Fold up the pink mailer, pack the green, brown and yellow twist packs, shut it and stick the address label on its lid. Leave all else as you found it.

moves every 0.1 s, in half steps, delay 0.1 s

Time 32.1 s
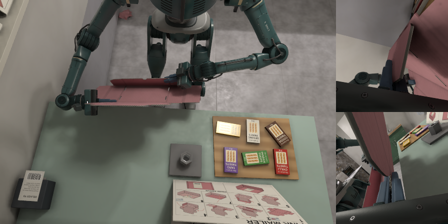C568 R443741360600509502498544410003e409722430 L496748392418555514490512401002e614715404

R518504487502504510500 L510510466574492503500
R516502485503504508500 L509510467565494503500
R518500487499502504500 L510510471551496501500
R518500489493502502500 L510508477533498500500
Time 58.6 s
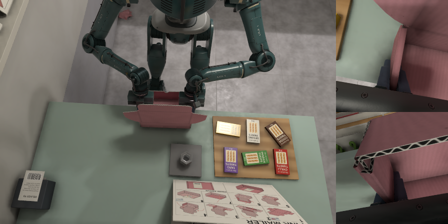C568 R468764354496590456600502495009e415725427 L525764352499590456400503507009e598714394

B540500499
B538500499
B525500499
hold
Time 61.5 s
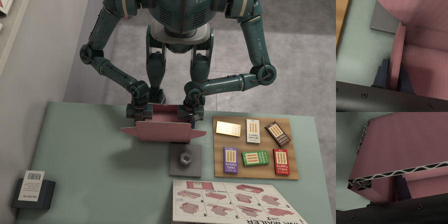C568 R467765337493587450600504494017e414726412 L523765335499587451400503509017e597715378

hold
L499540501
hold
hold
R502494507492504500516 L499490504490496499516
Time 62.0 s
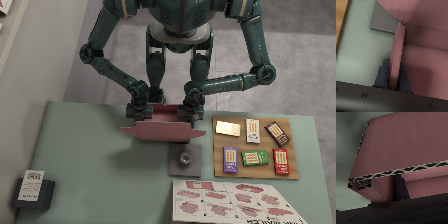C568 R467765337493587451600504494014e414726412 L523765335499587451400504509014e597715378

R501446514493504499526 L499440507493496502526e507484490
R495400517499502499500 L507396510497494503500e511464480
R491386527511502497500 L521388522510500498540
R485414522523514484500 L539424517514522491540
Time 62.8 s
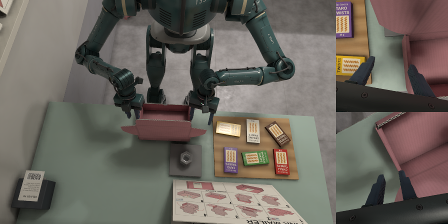C568 R462740343509596472595483472026e411721407 L535743339495592460409513540072e609702376

R477480495532540451500e473476508 L566504488506564479500
R477480495534540452500e479484511 L565502489506564479500
R479478494534540452500 L563502488505564477500
R480480492532540451500 L563502488505564477500
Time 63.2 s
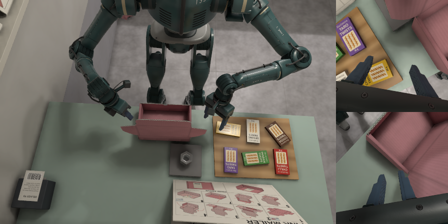C568 R457735342537592489571464440026e406716408 L549743337493595468440521577075e621694382

R481478491532540451500 L566502488506564479500
R481470488532540451500 L566502488506564479500
R484462485532538451500 L565504489506564476500
R487456479534538452500 L565504489505564477500
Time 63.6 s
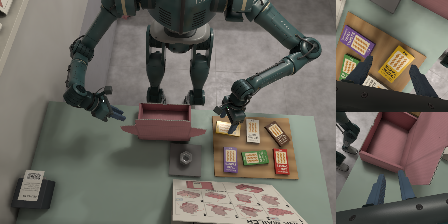C568 R453729339566575494536462414026e406718410 L563744334494597476485523596075e629688387

R491452475534540452500 L559502489505560480500
R495448470532540451500 L538502494504538487500
R498448470532540451500 L514500497
R499446469532540451500
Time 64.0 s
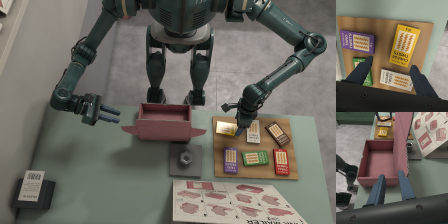C568 R451719334586550488498480402026e408720410 L573744333498598481521519596075e632685390

R499450472531536455500
R499470483520522472500
R498490493507510490500
hold
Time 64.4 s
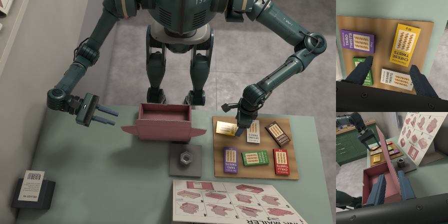C568 R451710329592531476474501403026e411722410 L573744333498598481521519596075e632685390

hold
R501500501
hold
L500502503
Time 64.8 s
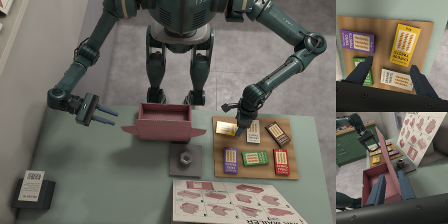C568 R451710329592530475474501404026e411723411 L573744333498598481521519596075e632685390

hold
hold
hold
R526504489503484500500 L486536509515500498500
R552504480506470500500 L472568518530498498500
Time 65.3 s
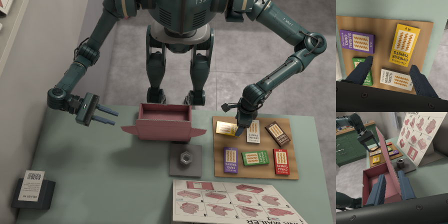C568 R451710329592530475474501404026e411723411 L573744333498598481521519596075e632685391

R567506475506468500500 L472584518530498498500
R566506482503478500500 L481576512518500498500e468526476
R568506492501488501500 L489562509510500498500
R568508495 L497548503503500500460
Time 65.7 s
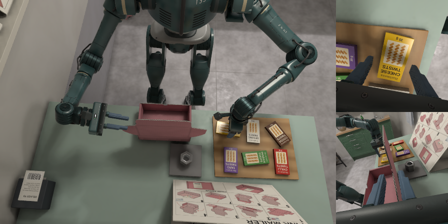C568 R463711325595530495493504400026e418719398 L568759336500600499520501598075e625691384

R571510495 L500528500500500500460
R565510495 L500510500500500500460
R541506497 L500504500500500500460
L500504500500500500490
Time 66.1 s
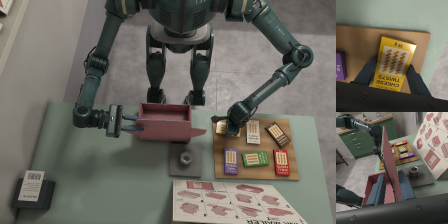C568 R478713324595531497495505400026e424721396 L567765337500600500520500598057e623693383

L500504500500500500490
R499500499500500500474 L500504500500500500490
L500504500500500500490
hold
hold
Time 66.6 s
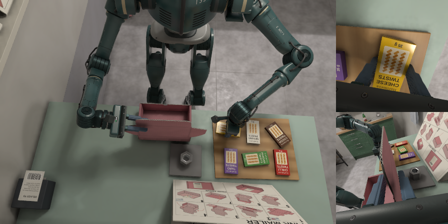C568 R480713324595531497495505400026e425722396 L567765337500600500520500598056e623693383

hold
hold
hold
hold
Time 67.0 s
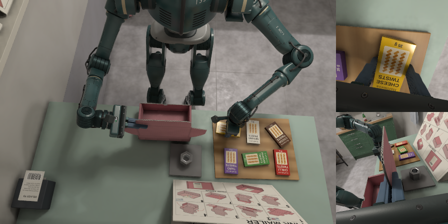C568 R480713324595531497495505400003e425722396 L567765337500600500520500598056e623693383

hold
hold
L493452502493500502500
L483404501485498502500
L470392502477488504500
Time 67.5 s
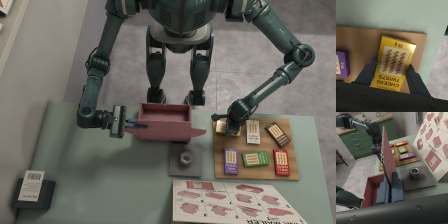C568 R480713324595531497495505400003e425722396 L566759337500600497520503598056e624692384

L463418507478476506500
L468448508483458512500
L475472507491442519500
L479486505495434523500e507500507
